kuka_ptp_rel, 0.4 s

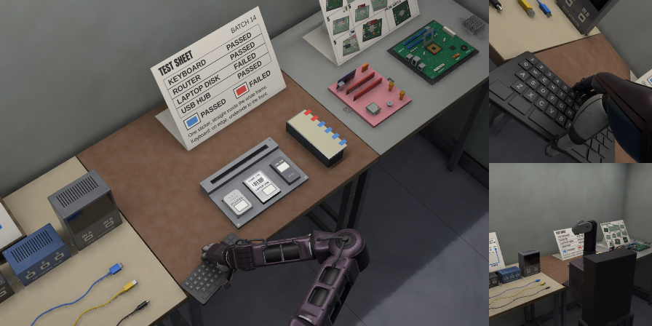R joints 91 67 -112 124 46 -46 56, 458 -192 811, 2 1 -100, 94 34 2, 81, tips 13 -10 103, 17 89 104, 3 89 104, -11 88 102, -23 85 87. Torso joints 567. Base. Camera -257 106 2430, 50 -28 -82, -51 -86 -2

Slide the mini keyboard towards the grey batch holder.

PTP_REL {A1 -0.06, A2 0.04, A3 0.04, A4 0.26, A5 -0.19, A6 -0.16, A7 0.22}
SET_thumb({thumb_x 0.8, thumb_y -14.1, thumb_z -2.5})
SET_index({index_x -0.1, index_y 13.7, index_z -4.5})
SET_middle({middle_x 0.2, middle_y 5.6, middle_z -0.8})
SET_ring({ring_x -0.1, ring_y 8.0, ring_z -2.0})
SET_little({little_x 0.2, little_y 1.9, little_z -0.6})
